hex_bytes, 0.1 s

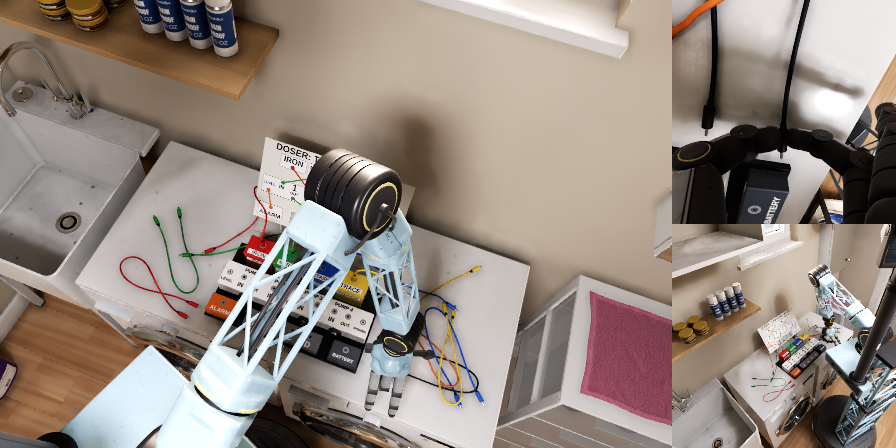R 192 1373 310, -3 99 -9, -12 -10 -99, 3, tips 0 -15 159, 30 105 172, 0 11 161, -30 97 175. Base. Camera 1401, 4 88 48, 100 -5 0

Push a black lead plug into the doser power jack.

800800800800800800FFF80080D7FA8008008008008008008007F080A800800800
